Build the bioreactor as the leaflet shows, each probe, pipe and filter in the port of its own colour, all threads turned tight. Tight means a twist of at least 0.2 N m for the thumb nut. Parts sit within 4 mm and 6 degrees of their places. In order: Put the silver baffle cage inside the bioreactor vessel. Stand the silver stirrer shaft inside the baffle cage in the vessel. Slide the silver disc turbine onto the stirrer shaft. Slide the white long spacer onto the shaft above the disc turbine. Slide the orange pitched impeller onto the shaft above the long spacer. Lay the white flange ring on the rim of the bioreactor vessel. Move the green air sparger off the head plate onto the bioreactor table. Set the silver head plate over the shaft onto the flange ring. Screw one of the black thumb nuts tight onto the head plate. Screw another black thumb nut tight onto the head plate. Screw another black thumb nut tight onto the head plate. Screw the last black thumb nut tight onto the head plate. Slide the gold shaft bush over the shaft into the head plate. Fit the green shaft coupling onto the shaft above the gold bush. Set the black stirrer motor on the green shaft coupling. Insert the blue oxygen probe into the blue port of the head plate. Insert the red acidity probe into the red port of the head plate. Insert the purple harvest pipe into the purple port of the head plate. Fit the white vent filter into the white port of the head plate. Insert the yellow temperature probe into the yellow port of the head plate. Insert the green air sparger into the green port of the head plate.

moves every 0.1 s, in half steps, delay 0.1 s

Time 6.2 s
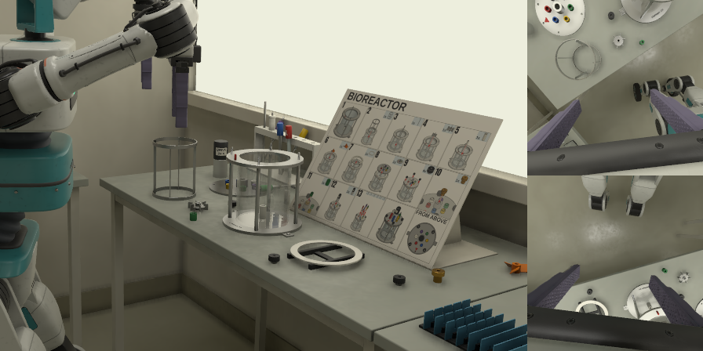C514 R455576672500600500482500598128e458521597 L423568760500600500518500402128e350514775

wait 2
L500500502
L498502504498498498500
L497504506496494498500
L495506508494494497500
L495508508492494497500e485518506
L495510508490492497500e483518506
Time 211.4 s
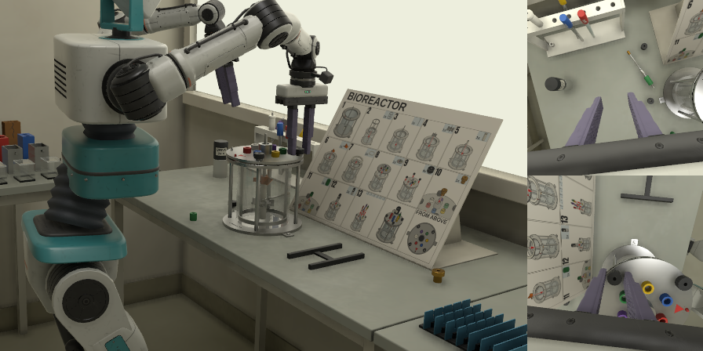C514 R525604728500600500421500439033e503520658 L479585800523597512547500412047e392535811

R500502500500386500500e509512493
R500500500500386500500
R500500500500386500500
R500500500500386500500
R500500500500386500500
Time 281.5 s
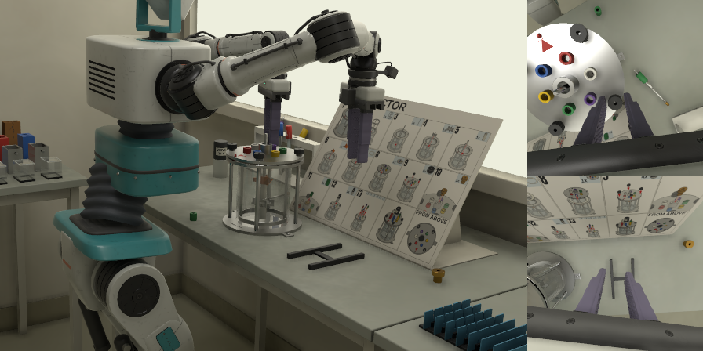C514 R558597688500600500540500408035e534523618 L508603753500600500460500592033e454548803

L500500500500388500500
L500500500500388500500e498488500
L500502500500390502500
L500498500500390500500
L500498500500388500500
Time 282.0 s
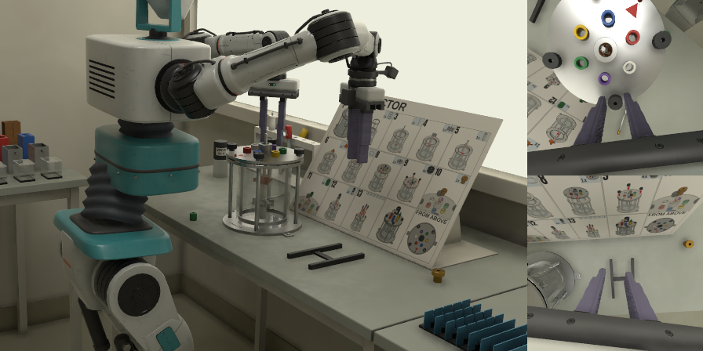C514 R558598688500600500540500408035e534522618 L508603753500600500400500509033e453546803

L500500500500388500500e498488500
L500500500500388500500
L500500500500388500500
L500500500500390500500e498490500
L500500500500390500500
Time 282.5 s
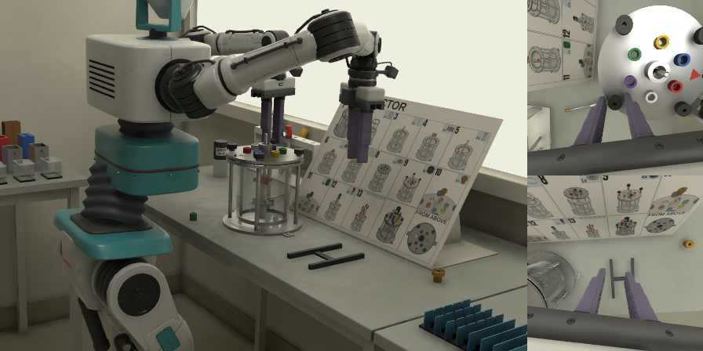C514 R558598688500600500540500408035e534522618 L508603753500600500444500417033e453544803

L500500500500388500500
L500500500500388500500e496490502
L500500500498388500500
L500500500498388500500e496486500
L500500500500388500500
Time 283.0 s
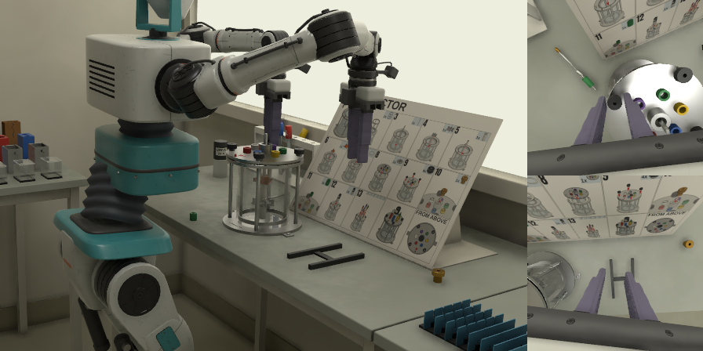C514 R558598688500600500540500408035e534522618 L508603753500600500546499411033e452541803

L500500500500390500500
L500500500500390500500
L500500500500388500500e496484500
L500500500500414500500
L500500500500460500500
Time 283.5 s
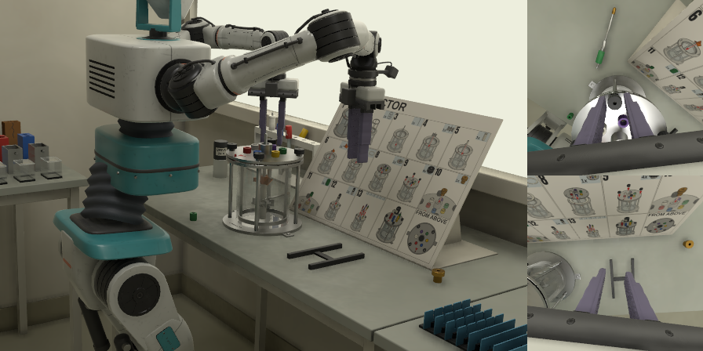C514 R558597689500600500540500408035e534522618 L508603753500600500600500494033e452537803

hold
hold
L500500500500500500467
hold
hold
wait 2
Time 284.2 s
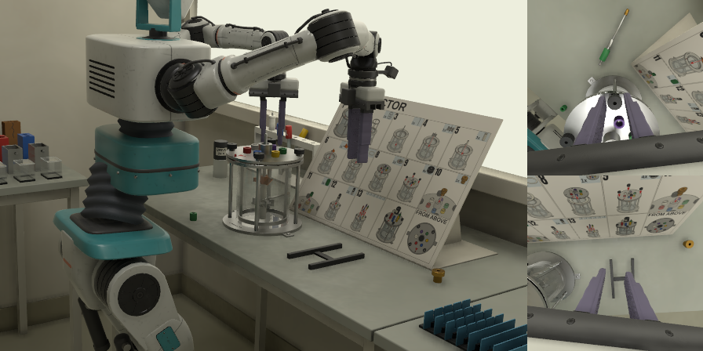C514 R558598688500600500540500408035e534522618 L508603753500600500600500504033e452536803

hold
L500500500500508500500
L500500500500550500500
L500500500500594500500
L500500500500612500500e500508502
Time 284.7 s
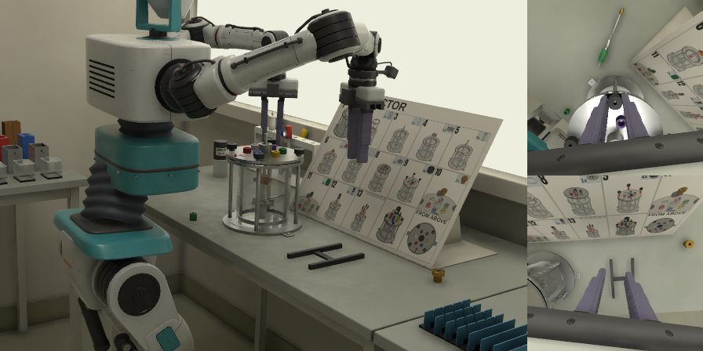C514 R558598688500600500540500408035e534522618 L508603753500600500599500488025e452537803

L500500500500614500500
L500500500500616500500
L500500500500616500500
L500500500500616500500e502508500
L500500500500616502500
